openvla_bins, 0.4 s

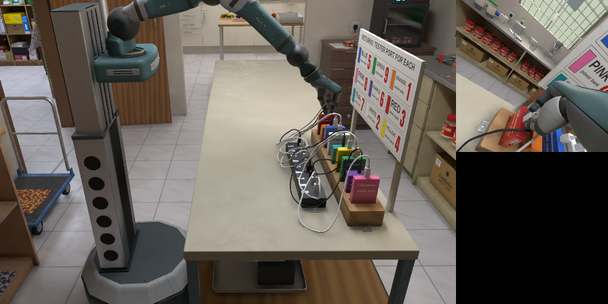R 368 -154 1384, 8 87 48, 98 3 -22, 0, tips 9 37 124, 16 55 127, 7 45 62. Base. Camera 639, -1 -89 -45

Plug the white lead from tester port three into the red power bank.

128 122 124 117 116 123 0 126 119 135 125 137 135 128 128 128 128 128 128
